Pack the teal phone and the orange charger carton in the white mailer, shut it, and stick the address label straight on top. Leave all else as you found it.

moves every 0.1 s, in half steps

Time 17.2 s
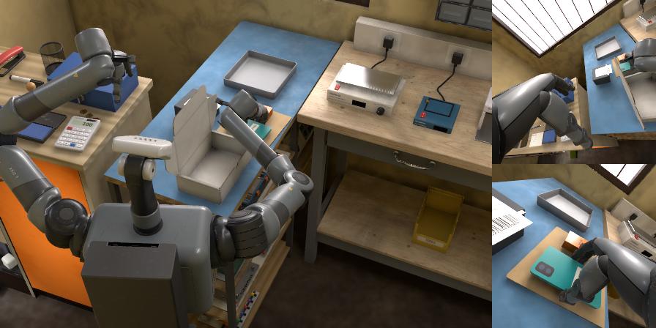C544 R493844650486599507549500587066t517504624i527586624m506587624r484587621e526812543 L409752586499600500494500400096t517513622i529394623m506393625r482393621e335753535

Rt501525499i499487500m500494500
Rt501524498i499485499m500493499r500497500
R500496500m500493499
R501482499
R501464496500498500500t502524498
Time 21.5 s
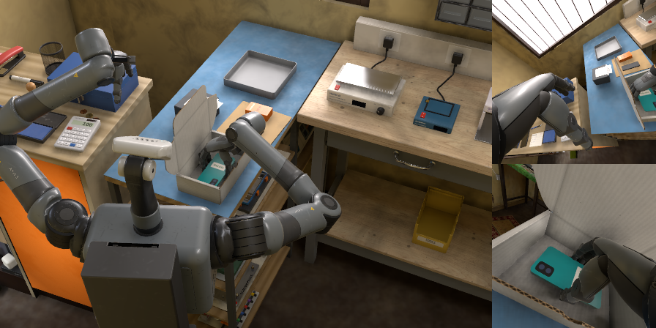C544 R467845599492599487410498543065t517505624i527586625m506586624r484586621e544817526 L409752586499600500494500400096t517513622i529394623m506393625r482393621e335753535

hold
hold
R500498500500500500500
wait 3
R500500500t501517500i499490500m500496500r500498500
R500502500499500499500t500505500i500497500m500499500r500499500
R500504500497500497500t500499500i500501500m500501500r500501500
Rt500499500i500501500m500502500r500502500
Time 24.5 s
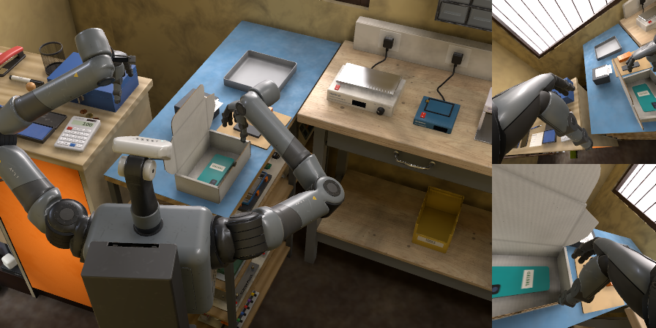C544 R484821621487599492451501587078t517499624i528594625m506594625r483595621e545805531 L409752586499600500494500400096t517513622i529394623m506393625r482393621e335753535

R545500607501558499500
R543506613503556497500
R538508615503556497500
R534512608503556497500
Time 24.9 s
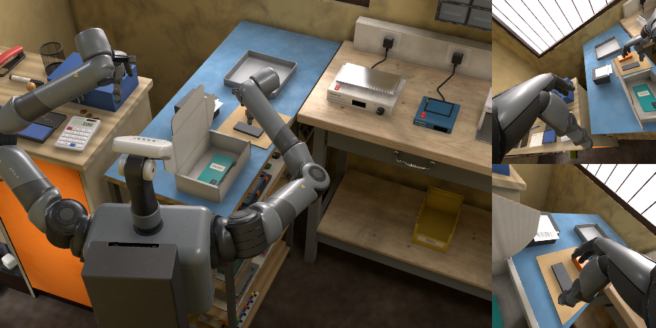C544 R493822645485599497492501600078t517499624i528594625m506594625r483595621e534802542 L409752586499600500494500400096t517513622i529394623m506393625r482393621e335753535

R531518599503554497500
R528530591504552498500
R524538583504548498500
R518534563503538497500
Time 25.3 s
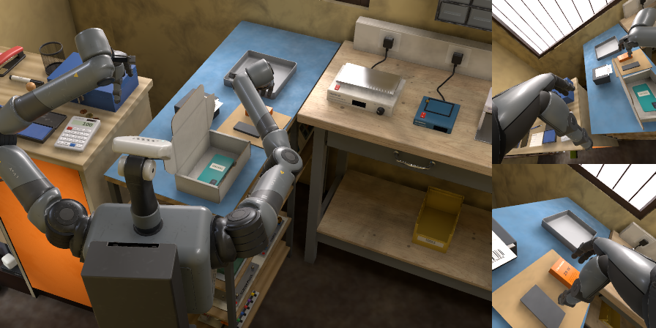C544 R500828666485599503531501595078t517499624i528594625m506594625r483595621e515797553 L409752586499600500494500400096t517513622i529394623m506393625r482393621e335753535

R511524541503528497500
R505512518503514497500
R500504506503504497500
hold
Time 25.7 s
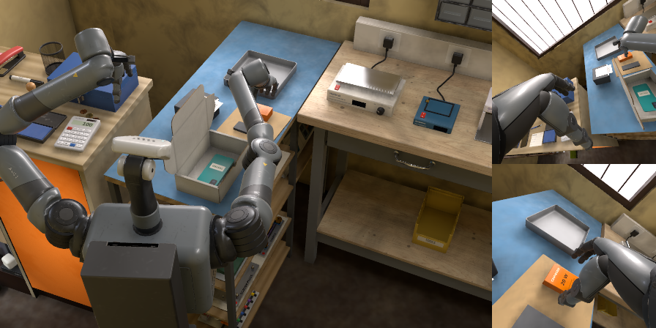C544 R501831671487599506543500590078t517499624i528594625m506594625r483594621e504793556 L409752586499600500494500400096t517513622i529394623m506393625r482393621e335753535

hold
hold
R500500500
R500504500t500504500i500497500m500497500r500497500
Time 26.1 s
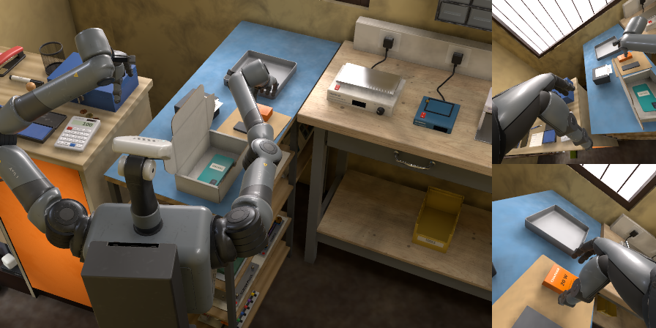C544 R501831671488599506543500590078t517499624i528594625m506594625r483594621e504793556 L409752586499600500494500400096t517513622i529394623m506393625r482393621e335753535

R500518500t500505500i500495500m500495500r500495500
R499534501t500505500i500495500
R497544503t500502500i500499500m500499500r500496500
R497546503t500508500i500496500m500498499
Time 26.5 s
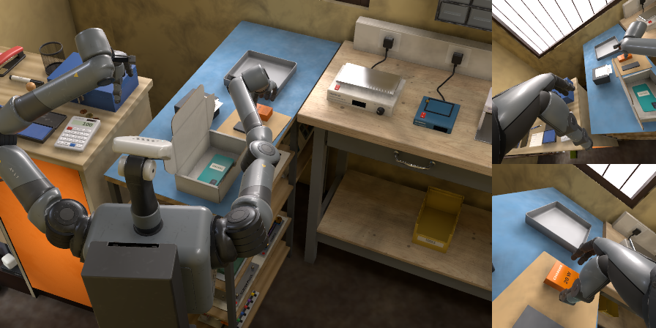C544 R501838672487599506543500590069t517504624i527589625m506590625r484590621e502796556 L409752586499600500494500400096t517513622i529394623m506393625r482393621e335753535

R499540501t500501500i500499500m500498500
R499532501t500506500i500496500
R500518503t500497500i500501500
R499506501t500498500i500501500
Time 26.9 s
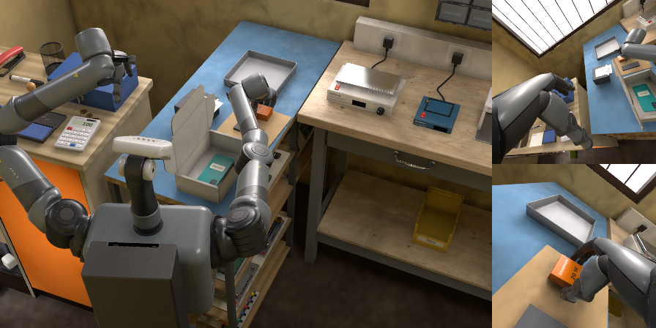C544 R501845672487599506543500590062t517509624i527587625m506588625r484588621e498797556 L409752586499600500494500400096t517513622i529394623m506393625r482393621e335753535

Ri500501500
hold
hold
hold
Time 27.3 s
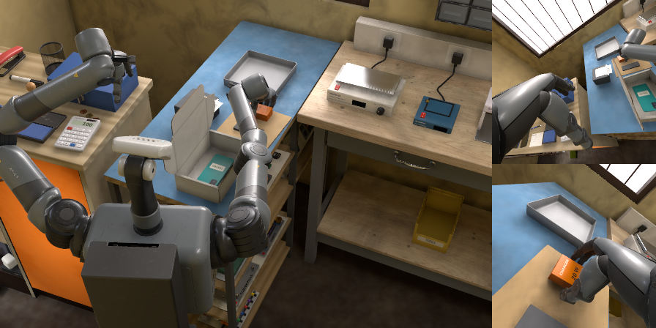C544 R501845672487599506543500590065t517506624i527588625m506588625r484588621e498797556 L409752586499600500494500400096t517513622i529394623m506393625r482393621e335753535

Rt500503500i500497500m500497500r500497500
Rt500509500i499491500m500491500r501491500
Rt500512500i499488500m500488500r501488500
Rt500511500i499488500m500488500r501488500
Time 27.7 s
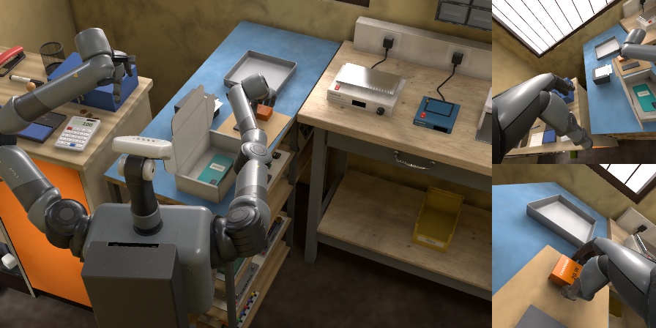C544 R501845672487599506543500590048t517514624i526578625m506579625r485578621e498797556 L409752586499600500494500400096t517513622i529394623m506393625r482393621e335753535

Rt500499500i500500499m500500499r500495500
Rt500503500i500501500r500499500
Rt500509499i500499500m500502499r500499500
Ri500496500m500499500
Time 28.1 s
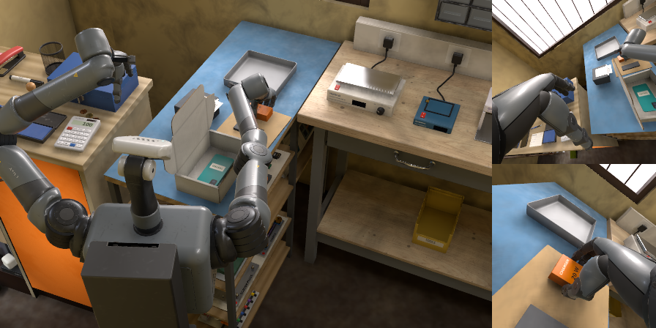C544 R501845672487599506543500590047t517515624i526579625m506579624r485577621e498797556 L409752586499600500494500400096t517513622i529394623m506393625r482393621e335753535

Rt500511499i499493500m500495500
Ri499493499r500497499
R500496500i499493499m500496500
R501480499
R505462494500496500500t501511498
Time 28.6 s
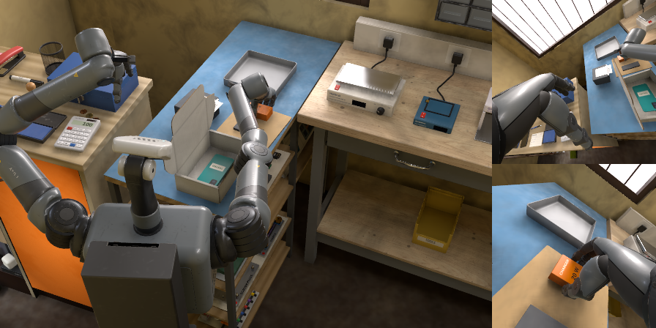C544 R500843672487599506543500590046t517515624i526577625m506577624r485576621e499796556 L409752586499600500494500400096t517513622i529394623m506393625r482393621e335753535

R514448485500482500500e570500492
R519440474499466501500e586498484
R518436457499454501500e597500475
R506440440499448501500e598504465
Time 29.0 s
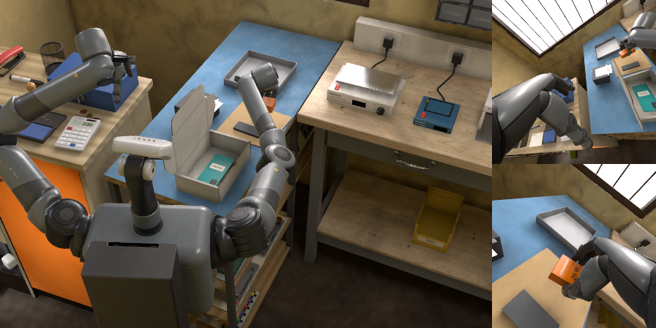C544 R504831667486599503522500598045t517515623i526577625m506577625r485576621e517797552 L409752586499600500494500400096t517513622i529394623m506393625r482393621e335753535

R486458421499446501500
R468478408497446500500
R458490401497446500500
R454492397499448501500
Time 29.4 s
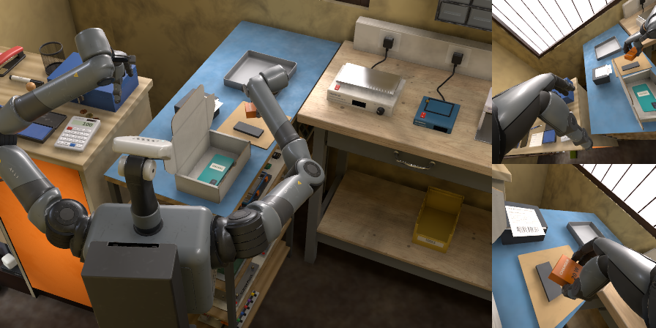C544 R499824648487599498482500598045t517515623i526577625m506577625r485576621e535802542 L409752586499600500494500400096t517513622i529394623m506393625r482393621e335753535

R452494396499448501500
R454492397497448500500
R450494401496448502500
R444496407496448502500
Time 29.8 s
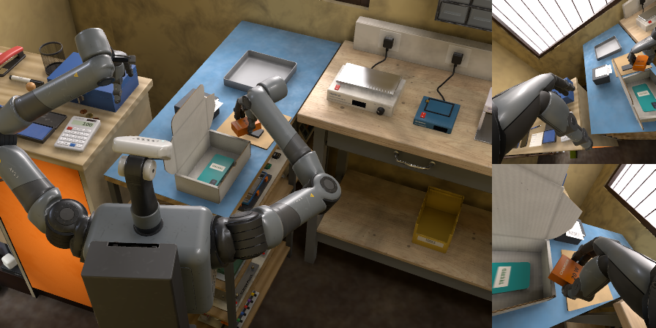C544 R489823625489599494447500585045t517515623i526577625m506577625r485576621e544806532 L409752586499600500494500400096t517513622i529394623m506393625r482393621e335753535

R437498415497448503500
R432500421499452501500
R428502425497452500500
R429502432497454500500e490506507
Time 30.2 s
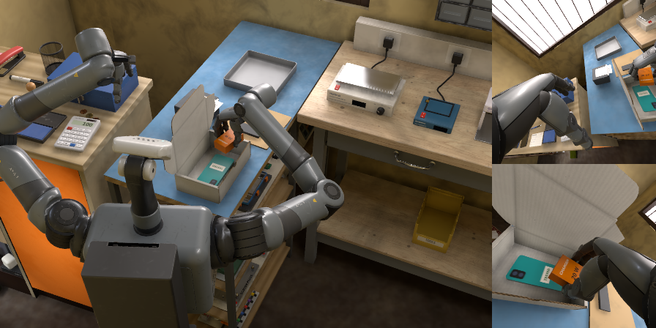C544 R475823607493599490420500560045t517515623i526577625m506577625r485576621e545808530 L409752586499600500494500400096t517513622i529394623m506393625r482393621e335753535

R441500448499464501500e490500510
R459500465499474501500
R478502480
R493500493499496501500
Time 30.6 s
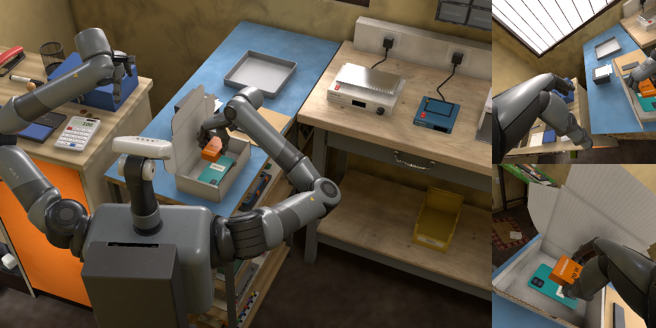C544 R466823599495599488410500543045t517515623i526577625m506577625r485576621e543808532 L409752586499600500494500400096t517513622i529394623m506393625r482393621e335753535

hold
hold
R499502499
R493516493500498500500
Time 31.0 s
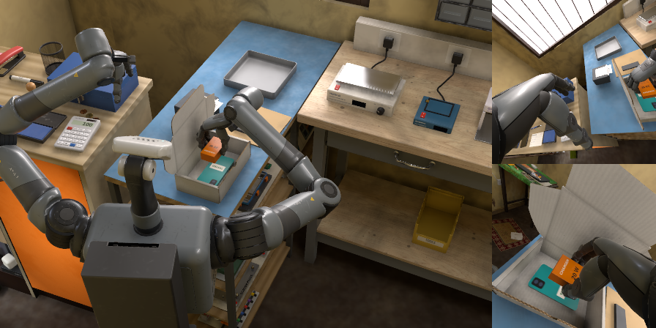C544 R466823599494599488409500542045t517515623i526577625m506577625r485576621e543809532 L409752586499600500494500400096t517513622i529394623m506393625r482393621e335753535

R488534486
R491556489500498500500
R497568497
R500562500
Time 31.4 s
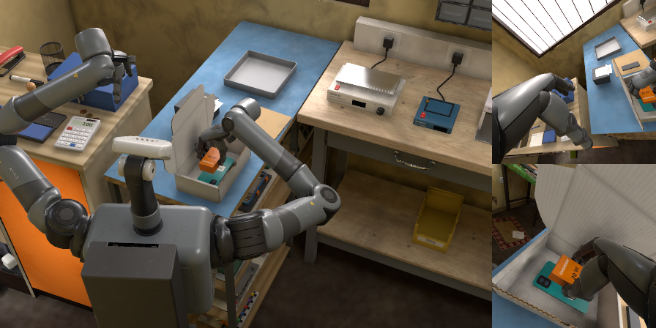C544 R464834597494599488409500541045t517515623i526577625m506577625r485576621e543813529 L409752586499600500494500400096t517513622i529394623m506393625r482393621e335753535

R500544500
R500532500
R500522500
R501512499
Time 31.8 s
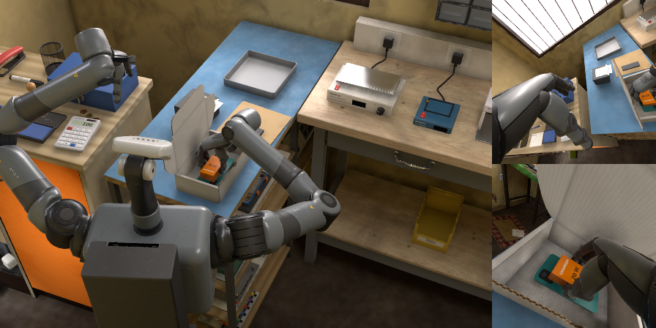C544 R464842597494599488409500541045t517515623i526577625m506577625r485576621e543817528 L409752586499600500494500400096t517513622i529394623m506393625r482393621e335753535

hold
hold
hold
R500502500t500506500i500497500m500498500r500499500 L508508494500516503500t500495501i499505501m500506500r501506500
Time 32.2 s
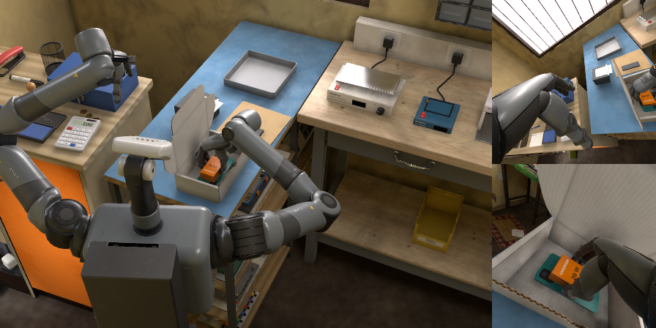C544 R464842597494599488409499541045t517515623i526577625m506577625r485576621e543817527 L409753586499600500493500400096t517513622i529394624m506393625r482393621e335753535

Rt500501500i500500501m500499500r500500501 L518518489502532504500t500489502i499511501m500511500r501511500
R500500500t500499500i500501500m500501500r500501500 L525526485503544506500i499512501m500512500r501512500
R500496500t500499500i500502500m500502500r500502500 L529530480503552508500t500488500i499512500m500512500r501512500
R501476499t500498500i500502500m500503500r500503499 L532532480503556508500t500489500i499512500m500512500r501512500
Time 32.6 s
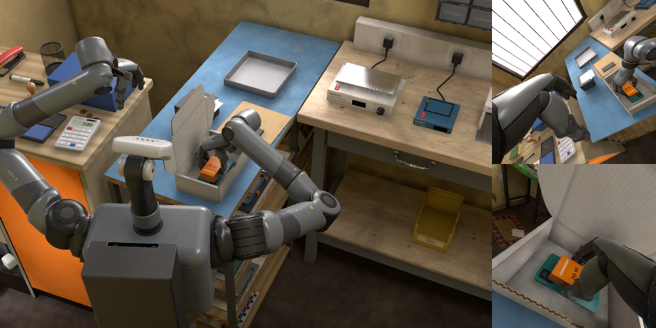C544 R464841597494599488409500541049t517513624i526579625m506579625r485578621e543817527 L415758582494600503459500409073t517499624i528410625m506408625r483408621e333757534

R504448498t500498500i500503500m500503500r500503500 L532530480503556508500t500490500m500511500r501510500
R509424503t500497500i500503500m500504500r500503500 L530530479503556508500m500505500r500505500
R510412510r500504500 L530530479503556508500t500499500i500500499m500500499r500503500
R521406528t500499500i500502500 L532532480503556508500t500492500i500504500m500501500e500516508
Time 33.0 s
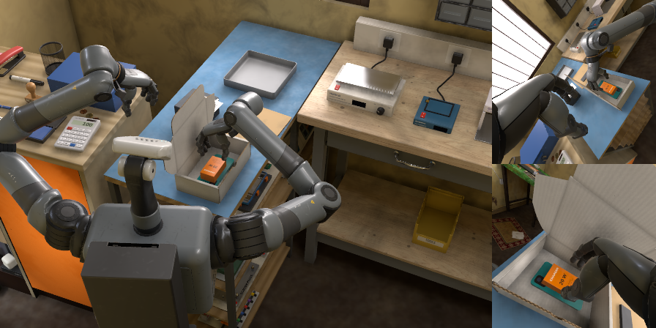C544 R466825598494599488409500541055t517510624i527582625m506582625r484582621e544811530 L421765577489599509424498434060t517492624i527416624m506415624r484416621e332761536

R530408547 L532532480502556507500t499500500i500501500
R539410564 L530532482502556507500t500497499i500503500
R545412575 L526530483503556508500t500501500i500499500
R544412579 L522530488503556508500
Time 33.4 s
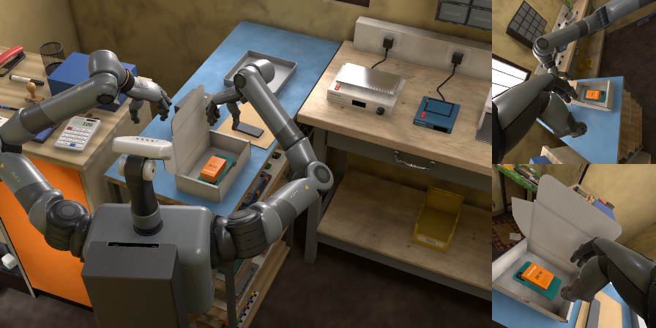C544 R476805613494599487409500541056t517510624i527583625m506583625r484583621e538800539 L428772574489598516404494472055t517489624i527418625m506417625r484417621e334765539

R534416578 L521532489502556510500t500501500
R504430575 L522542491502556510500
R470450568 L524558492503556508500
R441474557 L518570498503556508500e514536521
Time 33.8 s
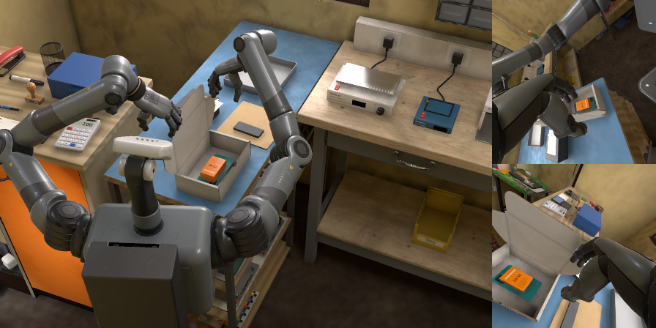C544 R474792628494599487409500541056t517510624i527583625m506583625r484583621e523785550 L433783572490597522402487514056t517489624i527417625m506417625r484417621e338772545

R425488545 L512572505502552507500e513534518
R433496534 L507558507502540504500
R451500523 L506540505502528504500
R475500512 L503522503502514504500
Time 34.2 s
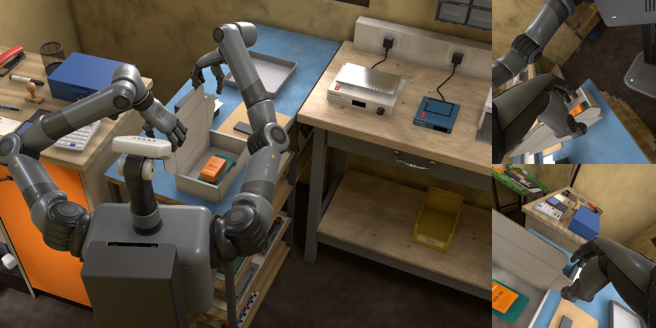C544 R461791635495599487409500541056t517510624i527583625m506583625r484583621e509778555 L434794573493596525410483540056t517490623i527417625m506417625r484417621e340778549

hold
R500500500 L500500500500500500500
R500500500
hold
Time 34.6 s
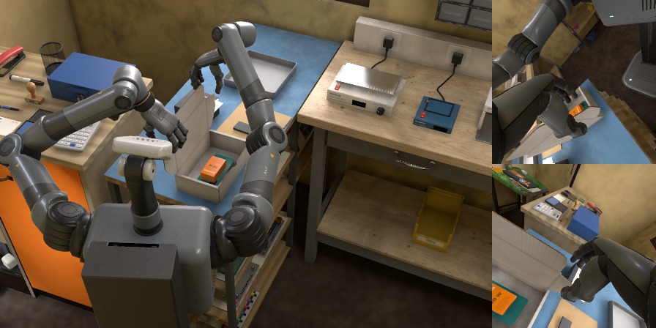C544 R461791635494599487409500541056t517510624i527583625m506583625r484583621e507777555 L434794574493596526410483540056t517490623i527417625m506417625r484417621e341779549

hold
R502510504t500504500i500498500m500497500r500497500 L500510497t500497500i500503500m500503500r500503500
R503522508500502500500t500506500i500496500m500495500r500495500 L500522494t500495500i500505500m500505500r500505500
R503526508i500496500m500495500 L498526496t500495500m500505500
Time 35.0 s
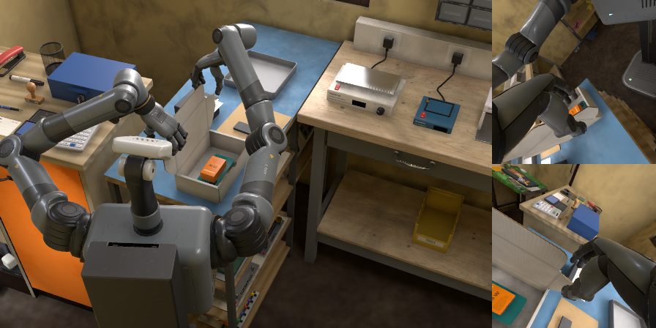C544 R461794637494599487409500542049t517514624i527580625m506579625r484580621e507778555 L434797573493596526410483540049t517486624i526421625m506420625r484420621e340780548

R503524508t500504500i500495500m500495500r500495500 L499524499t500495500i500505500m500505500r500505500
R503520506t500504500i500495500m500495500r500495500 L500520500t500496500i500505500m500505500r500505500
R501520501i499494500m500495500r500495500 L500520500t500496500i500505500m500505500r500505500
R501518501t500504500i499494500m500495500r500495500 L499520499t500496500i500505500m500505500r500505500
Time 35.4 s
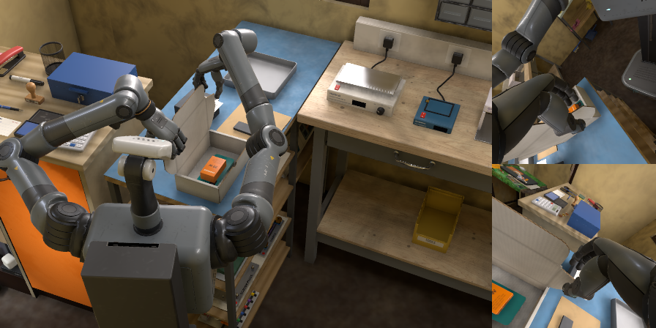C544 R462799638494599487409500542039t517518624i526574625m506573625r485574621e507781555 L434802573493596526410483540039t517482624i526427625m506426625r485426621e339782548

R500516500t500504500i499494500m500495500r500495500 L501518499t500496500i500505500m500505500r500505500
R499516499t500504500i499494500m500495500r500495500 L500516500t500496500i500505500m500505500r500505500
R500516500t500504500i499494500m500495500r500496500 L500518500t500496500i500505500m500505500r500505500
R501516501t500504500i499493500m500495500r500496500 L500518500t500496500i500505500m500505500r500505500
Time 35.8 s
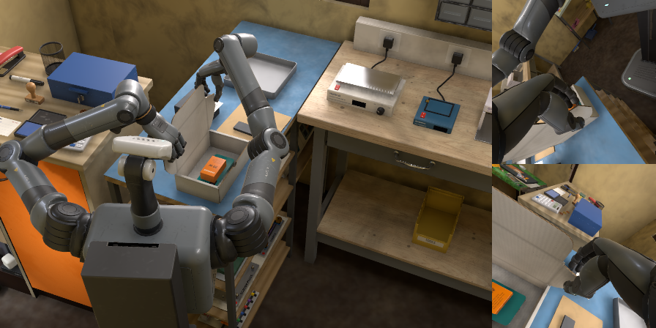C544 R462802638494599487409500542029t517522624i525567625m506568625r485569621e508783555 L434805573493596526410483540029t517478624i525432625m506431625r485431621e338784547

R500516500t500504500i499493500m500495500r500496500 L500518500t500496500i500505500m500505500r500505500
R499518499t500505500i499493500m500495500r500496500 L500518500t500496500i500505500m500505500r500505500
R500516500t500505500i499493500m500495500r500496500 L500516500t500495500i500505500m500505500r500505500
R500510500t500505500i499493499m500495500r500496500 L500510500t500495500i500505500m500505500r500505500
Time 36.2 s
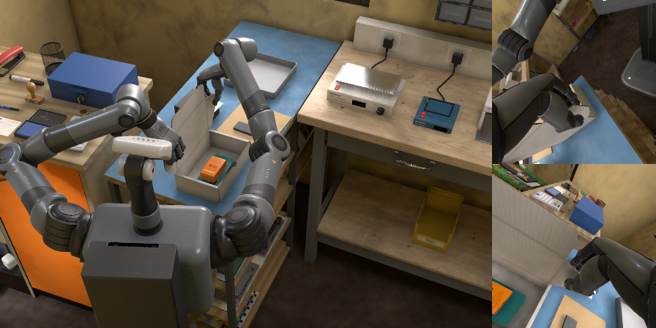C544 R462806638494599487409500542015t517528624i524558625m506561625r486564621e509786555 L434809573493596526410483540017t517472624i525439625m506438625r486438621e337786547

Rt500505500i499493499m500495500r500496500 Lt500495500i500505500m500505500r500505500
Rt500505500i499495500m500495500r500496500 Lt500495500i500505500m500505500r500505500
R501498499500502500500t500505500i500497500m500495500r500496500 L501498499500498500500t500495500i500505500m500505500r500505500
R506500497500516500500t500505500i500500499m500494500r500495500e529510492 L508500497501482501500t500495500i499506500m500506500r500506500
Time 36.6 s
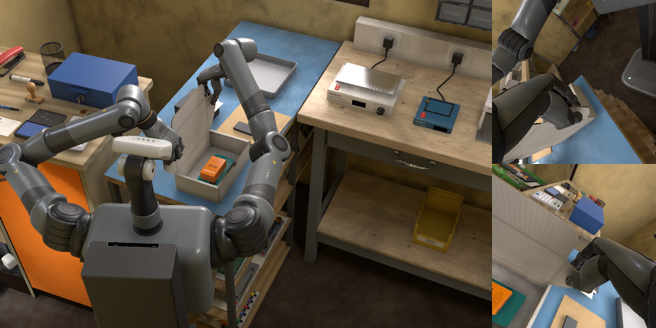C544 R462806638494599487410500544003t517534624i524553625m506555625r486559621e510786555 L434810573492596525409483538005t517466624i524444625m506444625r487444621e337786547

R511500494500532500500t500505500i500500499r500495500 L517500494503464503500t500495500i499505500m500501500r500505500
R515500492500540500500t500505500r500495500 L522498493503458503500t500495500r500501500
R514502491499540501500t500505498i500497499m500498498r501492500 L522500493503456503500t500493498i500504498m500503499r500503499
R511502491497540500500t501512496i499493498m500495497r500498499 L521502498503456503500t501486495i499507497m500505498r500504498
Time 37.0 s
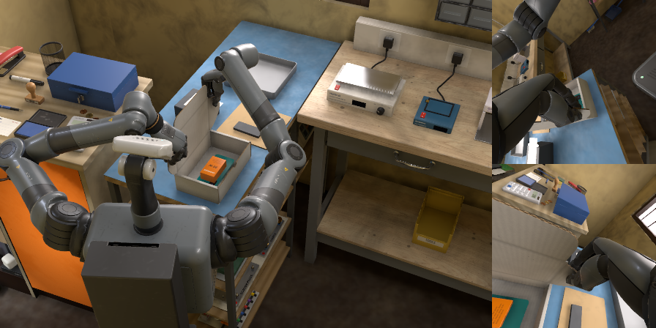C544 R465806636491599489426500568000t517536624i524552624m506553625r487554622e520791551 L438810572482596523402480507001t517465624i524449624m506446625r487445622e339783548

R508502491496540502500t503519492i499489496m500493496r500496498 L520502499501458501500t502480492i499510495m500507497r500505498
R508502491496540502500t503520492r500496498 L521500501501458501500i499508496m500505497
R510502490496540502500i499490496m500493497r500497499 L521500501503456503500t503480492i499509496m500506497
R511502488496540502500r500497499 L521502503506456503500
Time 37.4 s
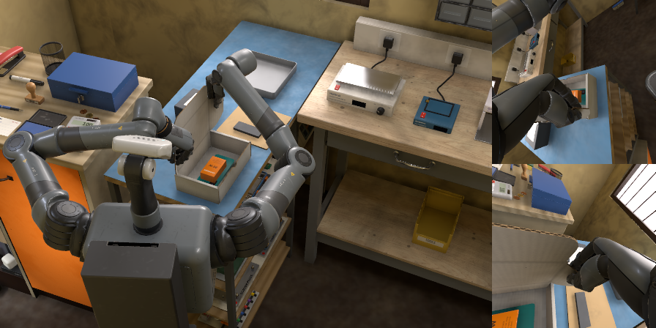C544 R466806634486599490450502586000t516537623i524551624m506553625r487554621e526794548 L442810572474595518405478476000t517463623i524449624m506447624r487446621e344780551

R508502488494540503500r500497499e524504486 L520502505506456503500m500506498
R508502488494540503500 L519502506504456501500e532478516
R507502487494540503500 L519502506504456501500e536480517
R507502487495540506500 L519504506506456503500
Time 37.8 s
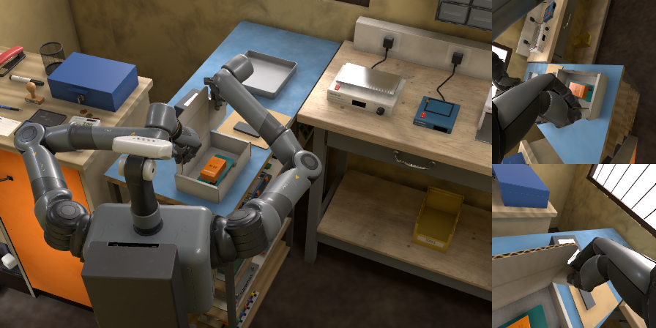C544 R468806632481598491478504597000t516537623i524551624m506553625r487554621e531795545 L446810573468594512419479446000t517464623i524450624m506448625r487447621e351776555

R509504487495538509500 L521504506507456504500
R509504487495538509500 L521506506509458505500
R508506486493538510500 L520506508510458507500
R508506486493538510500 L519506509512458505500
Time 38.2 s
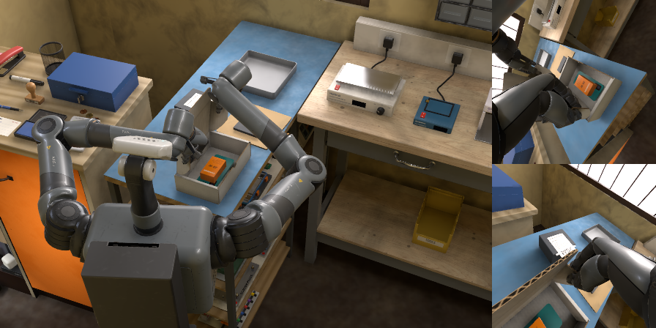C544 R470807629472596494506508600000t516537623i524551624m506552625r487553621e534798543 L451811574461592507441481422000t517464623i524450624m506448625r487447621e363773559

R507506487493536510500 L519506509510458504500e553468508
R505506486492536512500 L516506509510458504500e550446500
R505506486492536514500 L516506509513460507500e552438494
R511510485495534520500 L520510508517462511500e568434489
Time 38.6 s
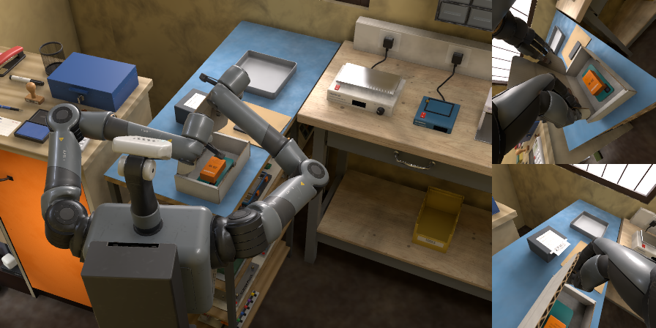C544 R471808627461592499531514594000t516537623i524551624m506552625r487553621e536800541 L454813576456590502469487406000t517463623i524450624m506448625r487447621e374763560

R518514484498528526500t504520493m500494497 L524516503520468516500e581434483
R525522482503518532500 L528524496521480525500e597440475
R532528483510508536500 L531530490522492532500e606448468
R531532485514502538500 L529534489523500535500e610458460
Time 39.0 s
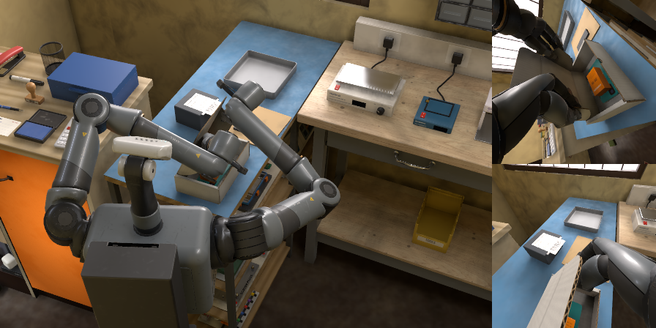C544 R476812623440580509538519591000t517537624i524550624m506552625r487553621e543809532 L459818576438578510482498402000t517463623i524450624m506448625r487447621e395750554

R528532488516500536500 L524532489520502532500e604468455
R517522491509498522500 L515520492512502522500e569478463
R506510497503500508500 L506508497e530486479
R499504501501500501500
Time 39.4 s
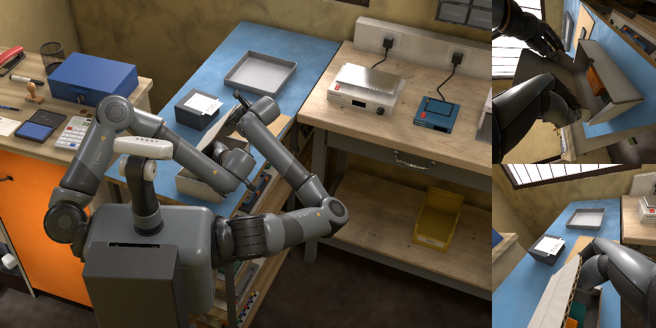C544 R479815622430570514536518592000t517537624i524550624m506552625r487553621e547817522 L462821574428568516481503402000t517463623i524449624m506448625r487447621e410745547

hold
hold
hold
L500502500t501490497i500505498m500503498r500502499e505494494
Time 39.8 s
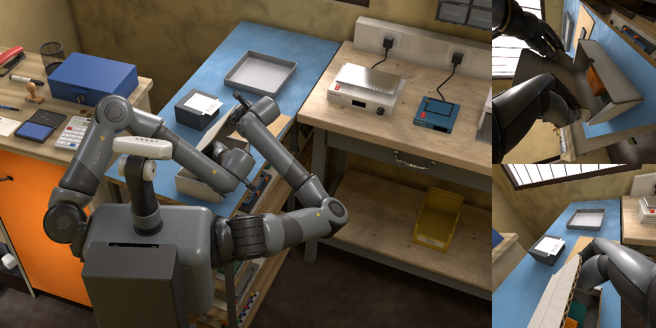C544 R479815622430570514535518592000t517537624i524550624m506552625r487553621e548817522 L462821574429568516481503402000t517463623i524449624m506448625r487447621e410745546

R499502501 L500502497t499500500i500501500m500501500r500499500e508488488
L504500496t500501500i500499500m500499500e511488485
L507498493500502500500t500501500i500498500m500498500r500498500e511488485
L510492493494512500500t501501500i500497500m500497500r500498500e494484492
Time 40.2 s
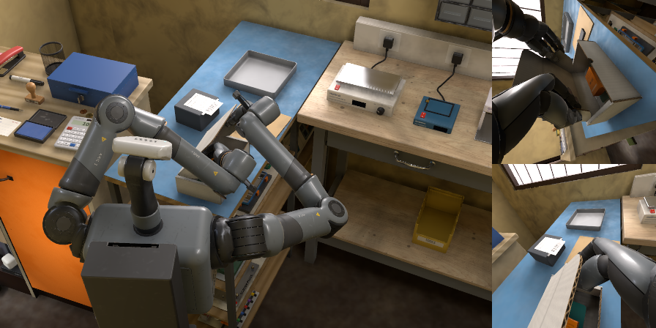C544 R479815622430570513535518592000t517537624i524550624m506552625r487553621e548817522 L462821573429568517479502402003t516467624i524448624m506446625r487445622e412742544

L510486493487526499500t501501499i500496500m500497500r500498500
R499504501500500503500 L510482490483540498500t501507499i501489500m500490500r499492499
R500504500500500506500 L508480488479548499500t501513499i502484501m500487500r499489499
R500504500502500507500t505520492m500495498r500497499 L510480490477550501500t501518499i502481501m500482500r499486500e433496517
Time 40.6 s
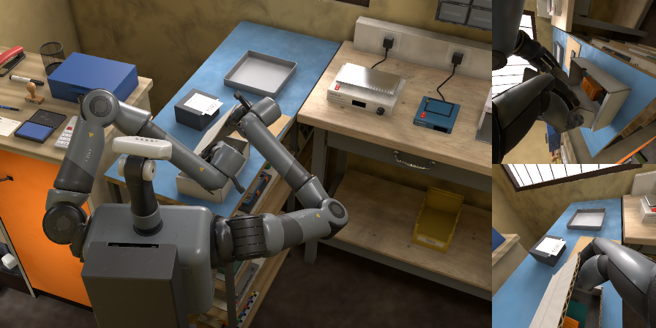C544 R479815622428568514535518592000t517537624i524550624m506552624r487553621e548817521 L465817571436571528450489414025t517476623i525435625m506435625r486436621e403738545

R500504500502500507500 L510480490476550500500t500518500i502481500m500485500r499484501
R500504500503500508500 L510478490476550500500t500517500i502481500m500483500r498481500
R500504500503500508500 L508476491476552500500t499516501i502482500m500481500r499484501
R500506500503500508500 L507476490477552498500t500517500i502483500m500480500r498480499
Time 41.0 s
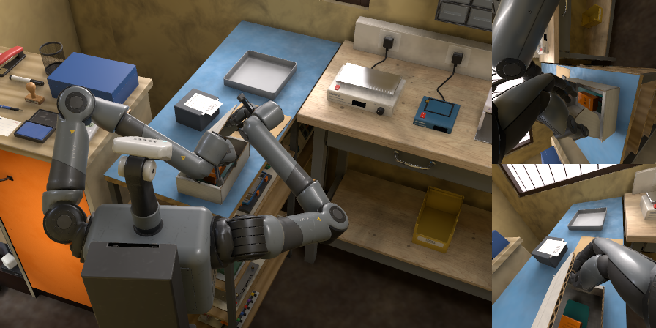C544 R479815622424564515534518593000t518536624i524550624m506552624r487552621e548820519 L468813569449577538422476443070t517498624i527411625m506412625r484414622e389739548

R500506500503500508500 L505472491477550498500t500516499i502483500m500480500r498483499
R500506500503500508500 L503460494478548488500t500512498i501486499m500484500r499485499
R500504500503500508500 L500446497478544477500e409516498
R499504501503500508500 L494436500479540470500i500497499r499494500e406520492
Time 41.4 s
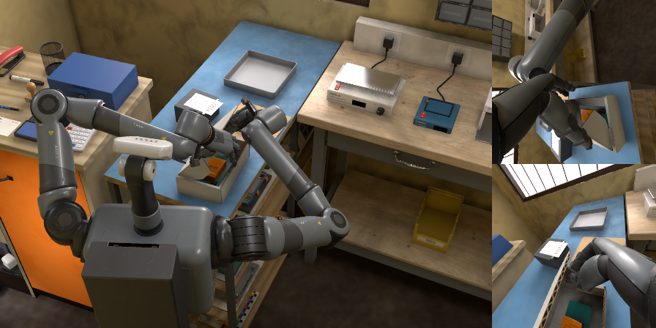C544 R480816622421559517533517593000t518536624i524550624m506551624r487552621e548822517 L469803568473588539405480477096t517512622i529395624m506394625r482397621e372742549

R500504500503500511500 L492432503478540468500r500495500e412528492
R500506500503500511500 L490436510476540467500e423538494
R501506501503500508500 L490444523477538465500e436546498
R500506500503500508500 L485464549476526461500e444562505
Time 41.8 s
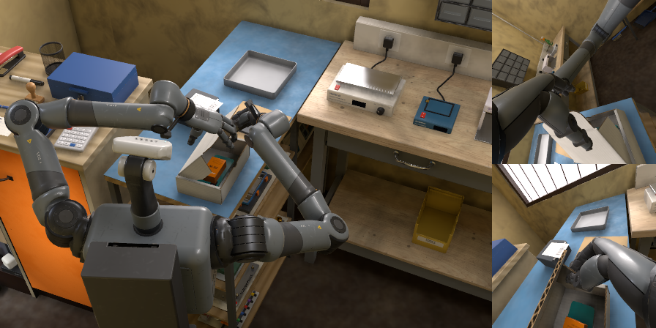C544 R480816621417553518532517593000t518536624i524551624m506551624r487552620e548824514 L468790570506596526400505507096t517513622i529396624m506393625r482393621e355750548

R499504501503500508500 L480482572471514454500e451574509
R499504501503500508500t503520492i499489495m500497499 L474496587470510453500e461586513
R499504501505500510500 L472502594470510453500e475598518
R500504500503500508500 L474506596470508453500e497600524
